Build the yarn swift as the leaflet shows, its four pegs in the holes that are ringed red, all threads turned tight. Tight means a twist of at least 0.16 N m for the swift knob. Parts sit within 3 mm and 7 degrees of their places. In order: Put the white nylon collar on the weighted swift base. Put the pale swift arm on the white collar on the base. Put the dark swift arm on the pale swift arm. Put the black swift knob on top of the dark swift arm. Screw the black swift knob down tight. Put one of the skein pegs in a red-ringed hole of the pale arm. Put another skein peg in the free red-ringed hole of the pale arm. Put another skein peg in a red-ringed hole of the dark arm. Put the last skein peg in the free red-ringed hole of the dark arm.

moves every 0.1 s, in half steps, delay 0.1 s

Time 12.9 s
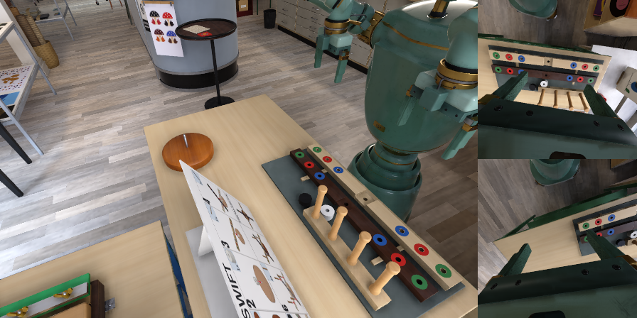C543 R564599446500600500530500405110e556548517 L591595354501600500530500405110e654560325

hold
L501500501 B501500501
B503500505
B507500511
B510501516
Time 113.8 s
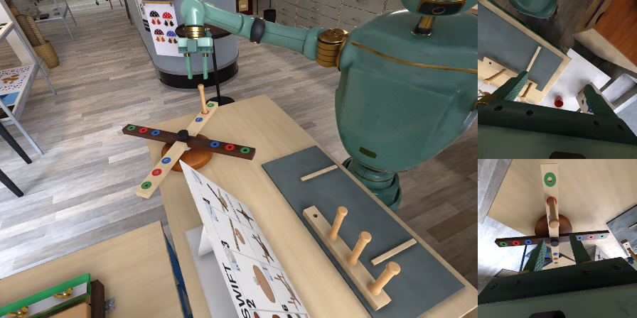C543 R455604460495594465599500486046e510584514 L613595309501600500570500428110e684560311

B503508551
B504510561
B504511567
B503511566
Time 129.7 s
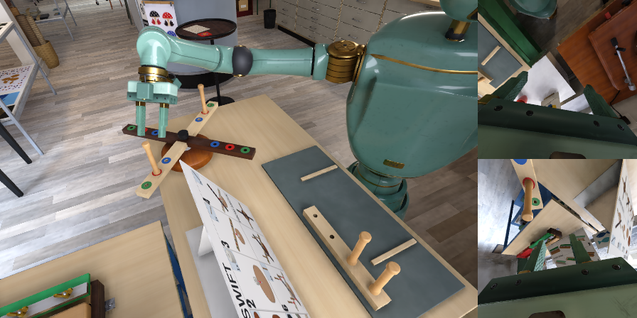C543 R442598372488580442598501482046e494586449 L662595303501600501589500455110e727560328

R603482459504480498500
R603486459506478497500
R604490457506478497500
R604494455504478498500
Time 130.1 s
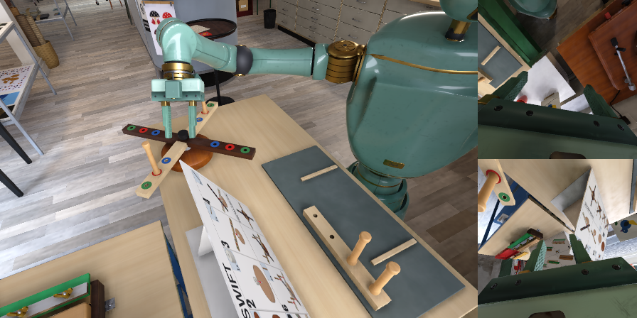C543 R463594364497583444600501496046e494586449 L662595303501600501589500455110e727560328

R604498455504478498500
R604502455504478498500
R604506455504478498500
R603508453504480498500
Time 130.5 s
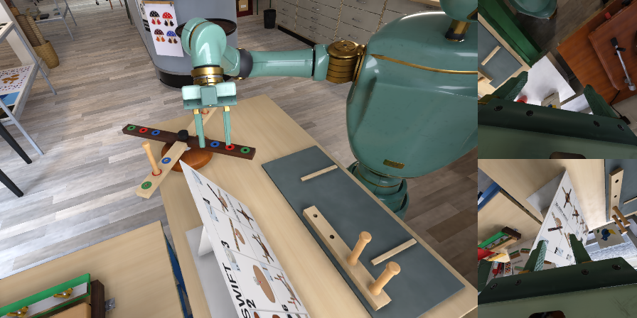C543 R485595354506585447599501512046e493587442 L662595303501600501589500455110e727560328

R601508455506480500500
R601508455506478500500
R600510453504478501500
R600514453504478501500
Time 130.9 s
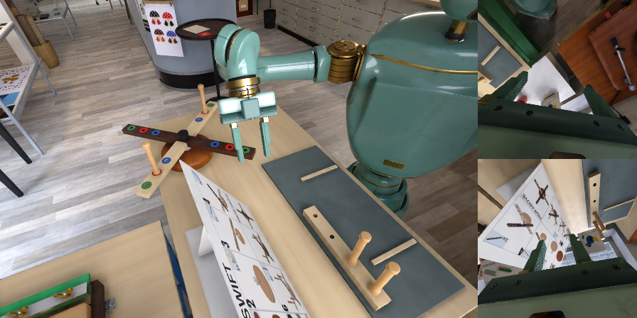C543 R506597344512587452596501526046e494588431 L662595303501600501589500455110e727560328

R599516455504476501500
R597516454504476501500
R597518454504478501500
R597520454504476501500
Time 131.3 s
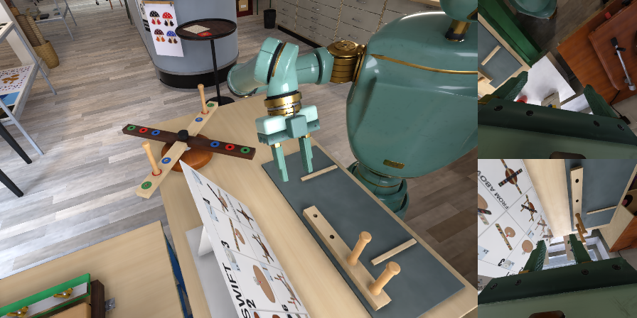C543 R524600335518589457591501540046e496589420 L662595303501600501589500455110e727560328

R594524454504476501500
R593526452506474503500
R593528452506474503500
R590532452504472504500
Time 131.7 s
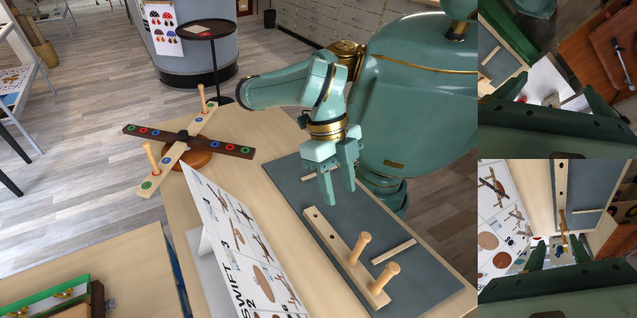C543 R546607323524591466581500558046e504590399 L662595303501600500589500455110e727560328

R587536453504470504500
R572540457504468504500
R549542464503468506500
R517540478503472506500
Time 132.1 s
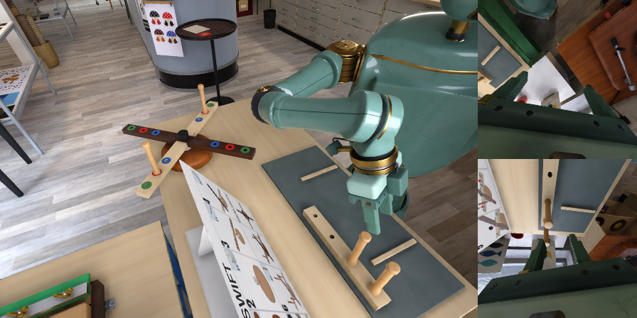C543 R561615314528593476566500575046e514590386 L662595303501600501589500455110e727560328

R484532494502476504500
R473522503501484501500
R482510502
hold
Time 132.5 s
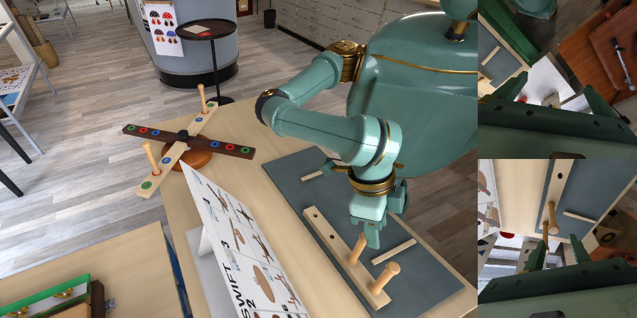C543 R558620313529594481556500583046e514591385 L662595303501600501589500455110e727560328

hold
hold
R497514503499500501500
R494530503
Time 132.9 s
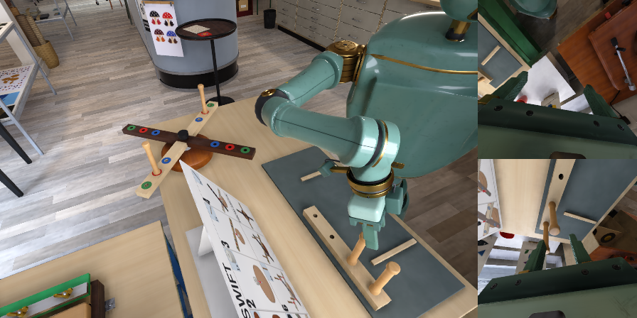C543 R558621313528594481556500583046e514592386 L662595303501600501589500455110e727560328

R496538502500502500500
R497536500500502500500
R499536501
R500534503
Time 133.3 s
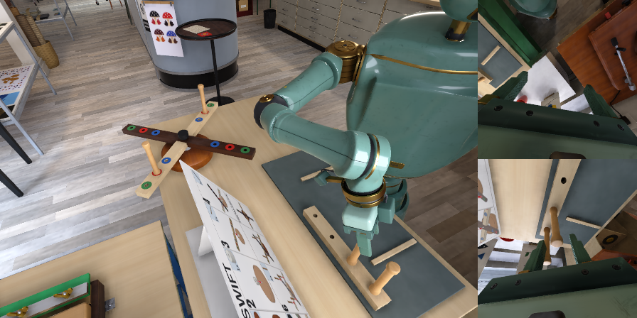C543 R557629313528594480557500582046e513597387 L662595303501600501589500455110e727560328

R500520503
R501506501
hold
R501498501500500500460
R500498500500500500460
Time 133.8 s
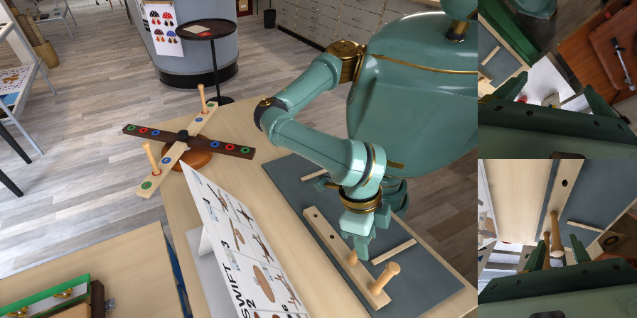C543 R557632313528594480557500582046e513598387 L662595303500600501589500455110e727560328

R500498500500500500460
R501500501500500500479
hold
hold
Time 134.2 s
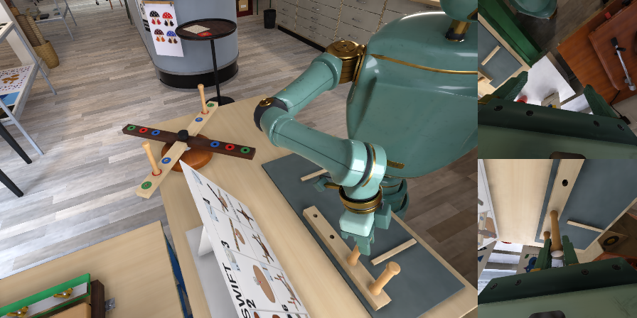C543 R557632313528594480557500582020e514598387 L662595303501600501589500455110e727560328

hold
R499470499
R494440495
R468430482
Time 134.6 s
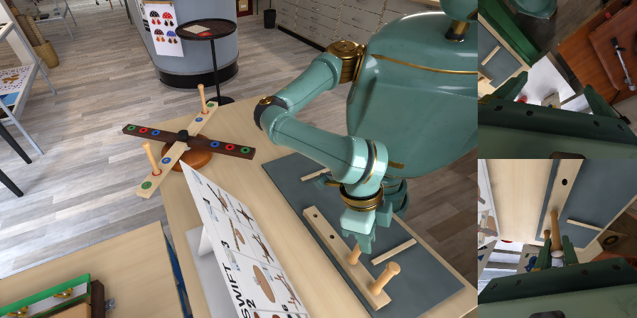C543 R557626313528594480557500582020e514594386 L662595303501600501589500455110e727560328

R438442473500498500500
R416454496
R408462529
R407466556
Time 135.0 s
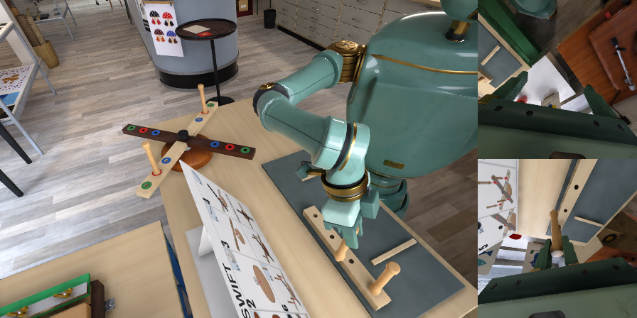C543 R541616312528594481556500583020e510586390 L662595303501600501589500455110e727560328

R414472567
R420478576500498500500
R421482580
R424484585
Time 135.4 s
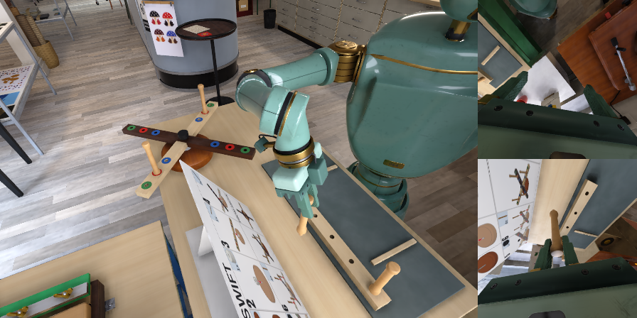C543 R523611327528594480556501583020e501584405 L662595303500600501589500455110e727560328

R426486587
R429488589
R432490592503498500500
R436492593
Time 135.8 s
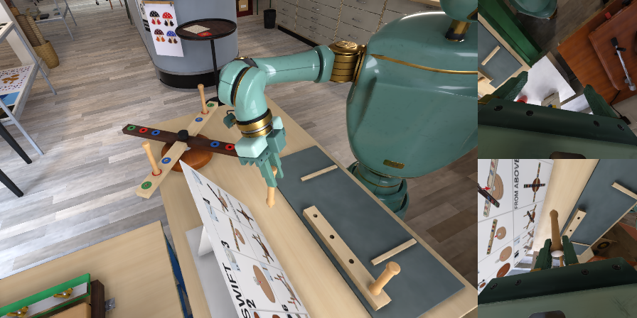C543 R508609346528594481555501583020e495583424 L662595303500600501589500455110e727560328

R437494595
R440496597500498500500
R442498599
R445500601
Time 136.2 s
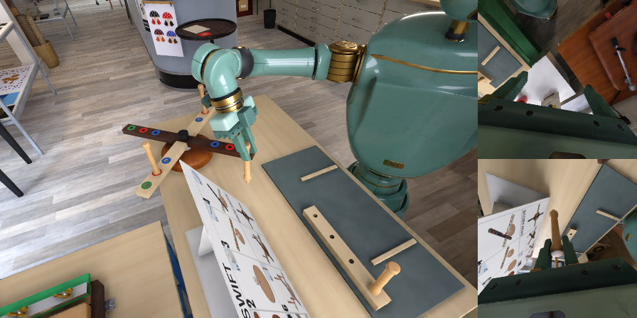C543 R495608366529594480554501584020e493582442 L662595303500600501589500455110e727560328

R449502603
R455504605
R459508606
R469512605501498501500
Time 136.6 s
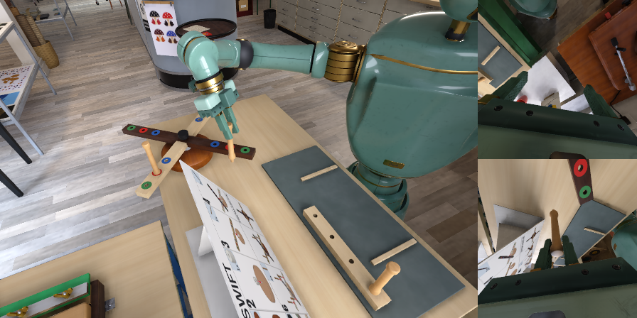C543 R487609385529594481554501584020e495583456 L662595303500600501589500455110e727560328

R479516600
R492518585
R503518568
R506512538
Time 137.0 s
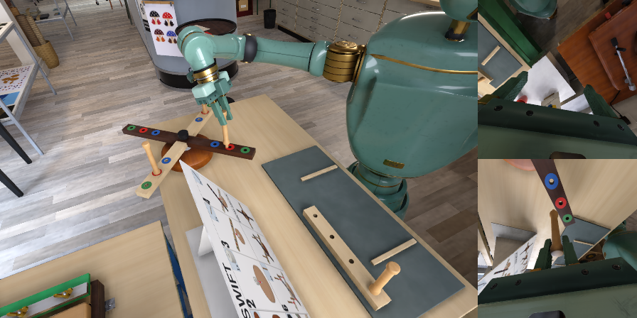C543 R483613406528594481554501584020e502584475 L662595303500600501589500455110e727560328

hold
R500500500
hold
hold
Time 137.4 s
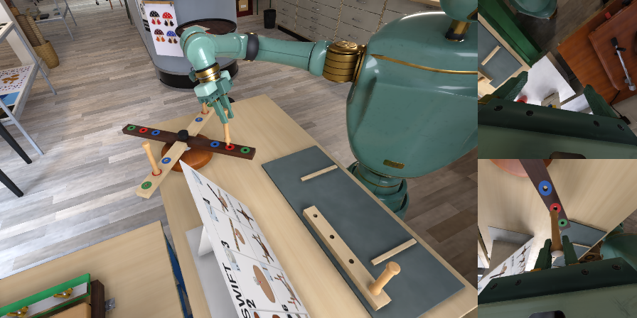C543 R484613408529594482554500584020e503584476 L662595303501600501589500455110e727560328

hold
R503500503
R506502505
R507504507
R506506505
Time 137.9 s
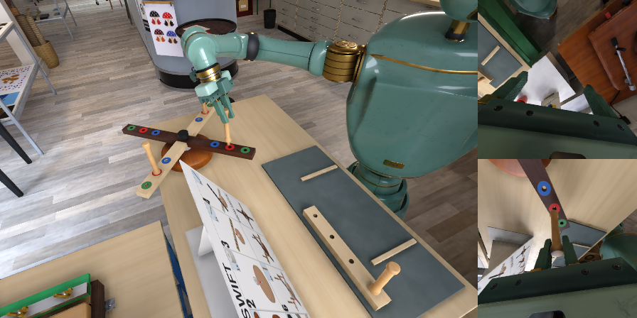C543 R484614408528594482554500584020e503584477 L662595303501600501589500455110e727560328

R502508504
R499510501
R500510500
R500510500
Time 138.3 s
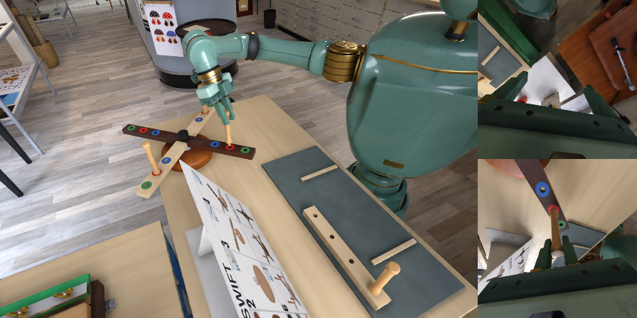C543 R485616408529594482554500584020e504585478 L662595303501600501589500455110e727560328

R501510501
R501510501
R500510500
R499510501
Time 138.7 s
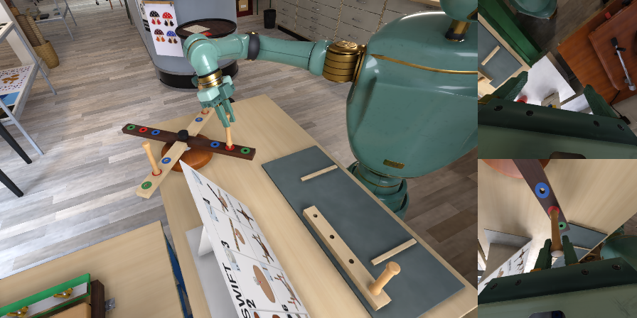C543 R485618409529594481554500584020e504585478 L662595303501600501589500455110e727560328

R500510500
R501510501
R501510501
hold
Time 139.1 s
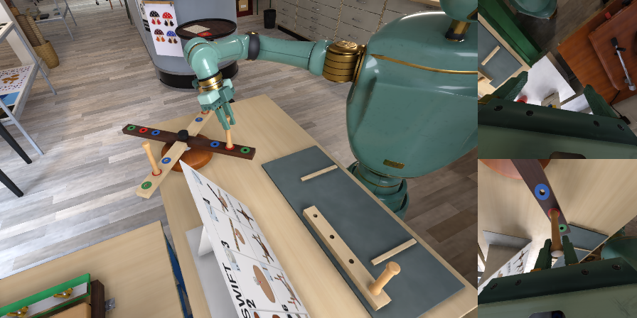C543 R485621409529594481554500584020e504585479 L662595303501600501589500455110e727560328

R499502501
hold
hold
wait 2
R500498500500500500516
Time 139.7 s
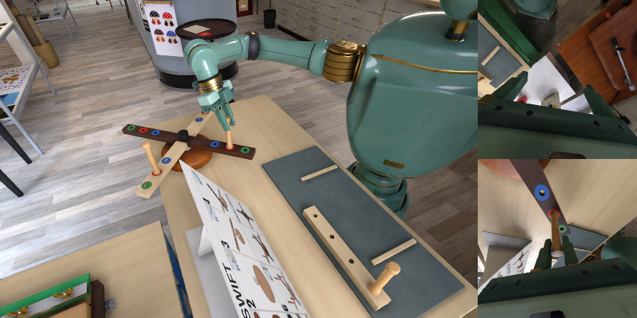C543 R485621409529594481554500584020e504585479 L662595303501600501589500455110e727560328

hold
hold
R501500501
R501486501
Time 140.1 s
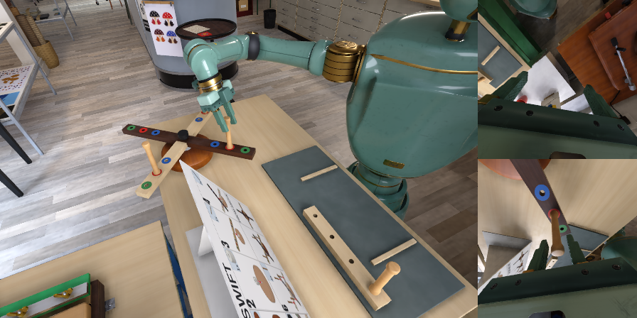C543 R485621409529594481554500584036e504585479 L662595303501600501589500455110e727560328

R501456501
R503432494
R509422478498498496500
R519434455497498492510
